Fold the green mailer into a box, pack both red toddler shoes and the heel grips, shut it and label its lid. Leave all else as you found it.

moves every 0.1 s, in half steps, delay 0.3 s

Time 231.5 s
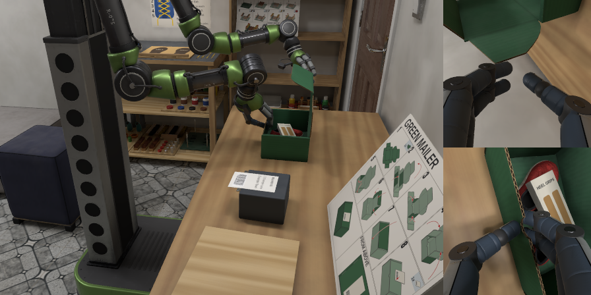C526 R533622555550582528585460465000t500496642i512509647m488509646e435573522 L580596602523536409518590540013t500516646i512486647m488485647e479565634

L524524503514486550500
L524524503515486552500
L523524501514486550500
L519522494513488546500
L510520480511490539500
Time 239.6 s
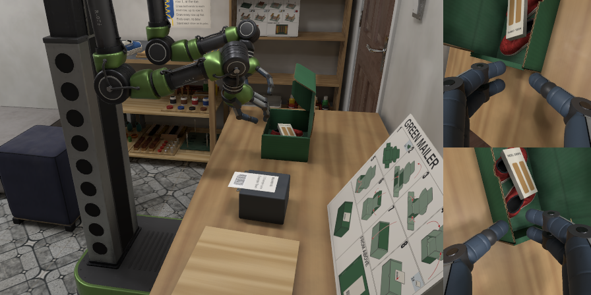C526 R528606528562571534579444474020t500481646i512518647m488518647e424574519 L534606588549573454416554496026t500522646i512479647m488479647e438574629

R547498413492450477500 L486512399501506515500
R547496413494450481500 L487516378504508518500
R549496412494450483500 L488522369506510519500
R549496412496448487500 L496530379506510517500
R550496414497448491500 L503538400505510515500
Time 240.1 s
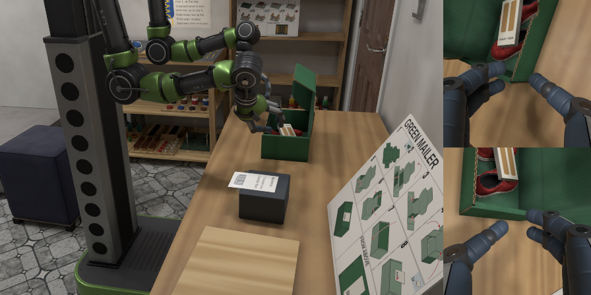C526 R537606513560563548573432499020t500481646i512518647m488518647e437572513 L531608577545577455412548495026t500522646i512479647m488479647e442574628

R553496417497450491500 L509548432503506509500
R559496424497456491500 L515552461
R576496437497466491500 L513548483
R592496455497476492500 L511538494
R594498484498486494500 L508524497
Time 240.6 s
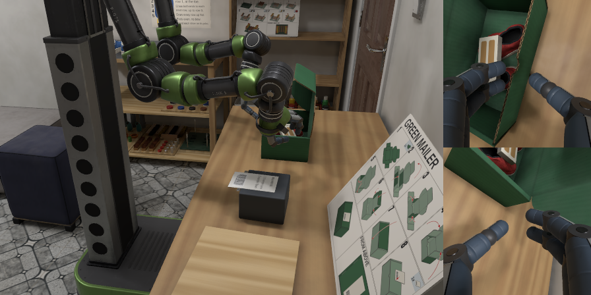C526 R547606497546560566563426523020t500481646i512518647m488518647e456564502 L532615557534583456408539501026t500522646i512479647m488479647e453573621

R583498515 L504512501
R558498548
R535496568
R515496571
R505498559
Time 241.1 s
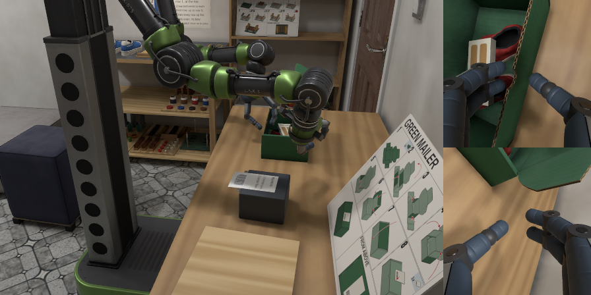C526 R563606492539558571556424532020t500481646i512518647m488518647e473553495 L534621555534583456408538502026t500522646i512479647m488479647e455572620

R500498538
hold
hold
hold
R499498503
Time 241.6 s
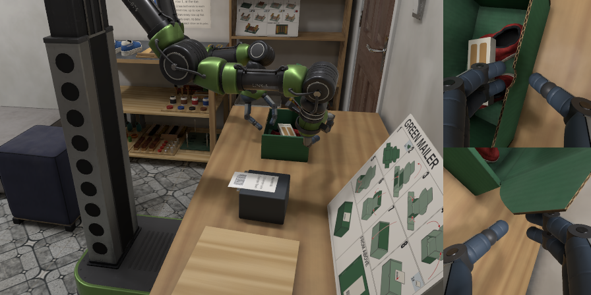C526 R566606502539559571556424532020t500481646i512518647m488518647e473554500 L534621555534583456408539502026t500522646i512479647m488479647e455572620

hold
hold
hold
R499498503 L497498503
R499496504
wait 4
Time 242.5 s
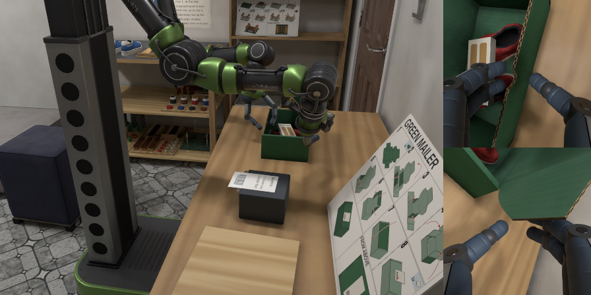C526 R566606503539559571556424532020t500481646i512518647m488518647e473555500 L534621556534583456408539502026t500522646i512479647m488479647e454572621

Rt500503499i500497499m500498499 Lt500494500i500505500m500505500
Rt500510496i500492497m500492497
Rt500504499i500497499m500497499 Li500505500m500505500
Rt500510497i500492498m500492498 Lt500494500i500506500m500505500
Rt500497502i500501501m500501501 Lt500494500i500506500m500505500
Rt500503499i500497499m500498499 Lt500494500i500506500m500505500
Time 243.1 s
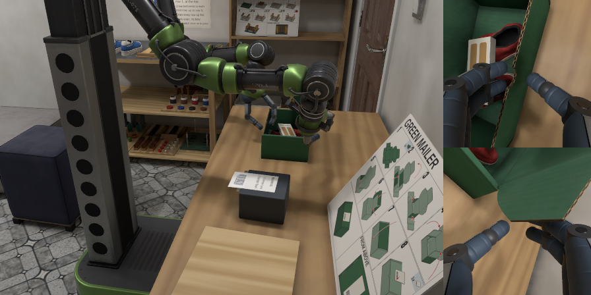C526 R566606503539559571556424532010t500486644i512514645m488514645e473555500 L534621556534583456408538502018t500518646i512483647m488483647e454572621

Rt500494503i500503502m500503502 Lt500494500i500506500m500505500
Rt500496501i500503501 Lt500494500i500506500m500505500
Lt500495500i500501500m500505500
Lt500498499i500503499m500501499
Lt500490495i500509496m500507497
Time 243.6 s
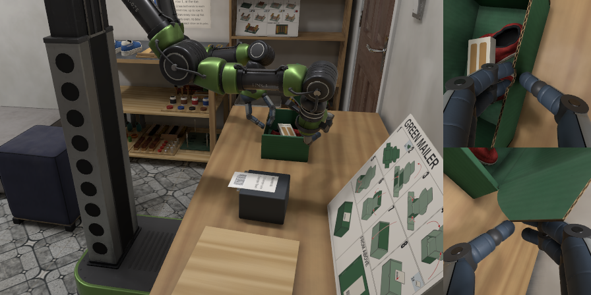C526 R566606503539559571556424532008t500487645i512512646m488513646e473555500 L534621556534583456408539502003t500510646i512490647m488489647e454572621

Lt500482489i500517492m500514493
Lt500477486i500521490m500519491
Li500520490
Lt500480488
hold
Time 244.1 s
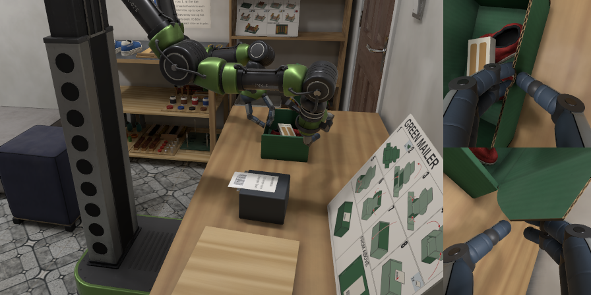C526 R566606503539559571556424532013t500484645i512515646m488514647e473555500 L534621556534583456408538502000t500506644i512491647m488491646e454572621

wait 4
R494498502 L498500501
R484498503 L498504501
R468498506498500501500 L500508500
R454498513496500501500 L500510500
R442500521494500500500 L502514499
R436500529492500501500 L502518499t500481490i500521489m500519491
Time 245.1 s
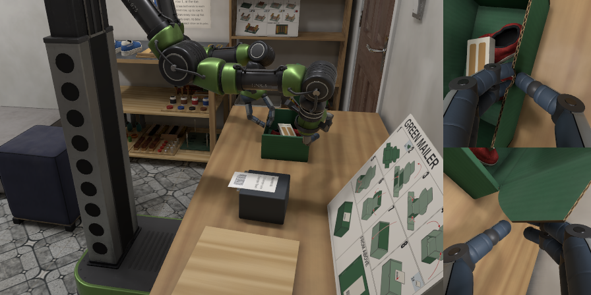C526 R565605503539559571556424532013t500484645i512515646m488514647e472556500 L534621555534583456408538502000t500505644i512491647m488491646e454572621

R437502540492502501500 L504518499
R445502550489504499500 L502518499
R457500561491506497500 Lt500481489i500520490m500518491
R472496568489510493500i500500501
R485492575491512490500
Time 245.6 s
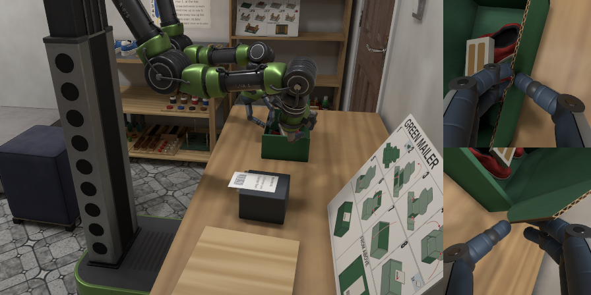C526 R554606508540562567557426535013t500484645i512514646m488514647e460563506 L534622555534583455408539502000t500505643i512491647m488491646e455572620

R496492577492514488500i500501501
R507490578495514485500
R515492577497514484500
R524494572497514484500i500503501
R532494565498514486500
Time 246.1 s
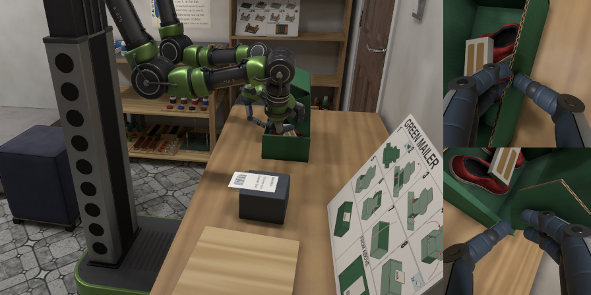C526 R551605521549564559555425536012t500484645i512513646m488514647e450569513 L534622555534583455408539502000t500503642i512490647m488490646e455572620

R543498553498514488500
R553500539498512488500m500503501
R557502525499510490500i500499500m500504501
R549502513
R536502507499504496500m500505501
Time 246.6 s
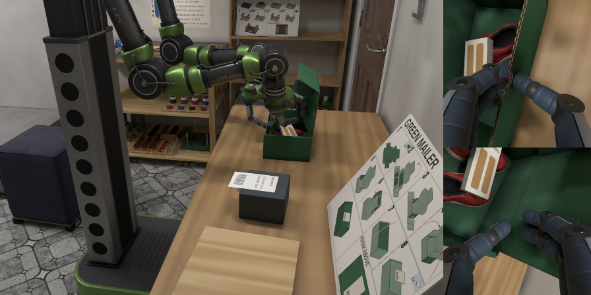C526 R558604533560560553551420532012t500484645i512515647m488512646e448569517 L534622555535582455408539501000t500503642i512490647m488490646e455572620

hold
R504500501m500505502
R489498497501500502500m500506502
R470498493501496504500m500507502
R453496486503492508500m500506502
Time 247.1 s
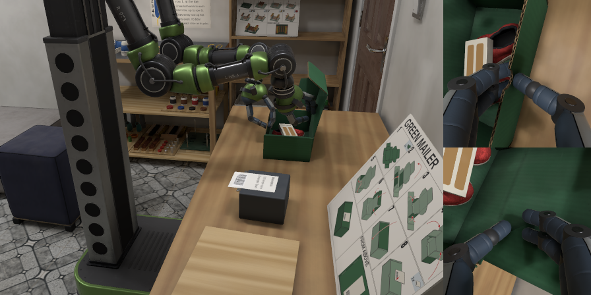C526 R564604534563559551550419531012t500484645i512514647m488512645e452568518 L534622555535582455408539501000t500503642i512490647m488490646e455572620

R443496475503490509500
R444496459502486512500
R455498445502486512500
R467502437502486514500m500500501
R479502435502486512500m500499500
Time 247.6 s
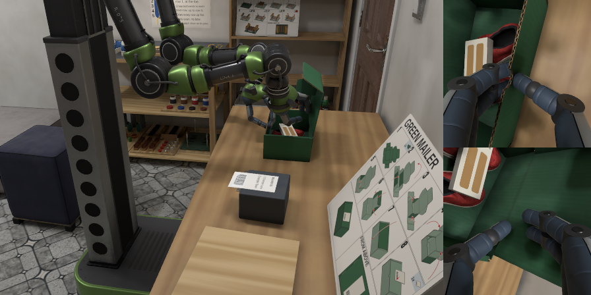C526 R556604531558561554552421532015t500484645i512514647m488518648e448569517 L534622555535582455408539501000t500503642i512490647m488490646e455572620

R485504442504488511500
R491504448504488511500m500498499
R494502451503490509500m500497499
R498502456503490509500
R500502462504490507500
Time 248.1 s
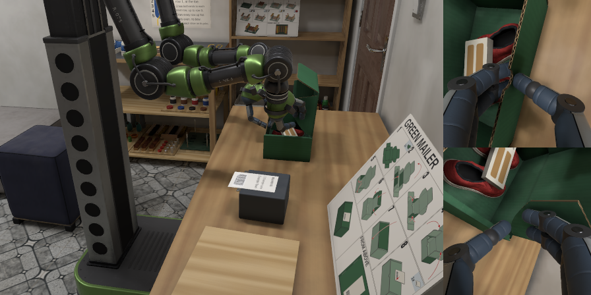C526 R551605519547564561555425536014t500484645i512514647m488517647e451568513 L534622555535582455408539501000t500503642i512490647m488490646e455572620

R501500472504492505500
hold
hold
R499500498
hold
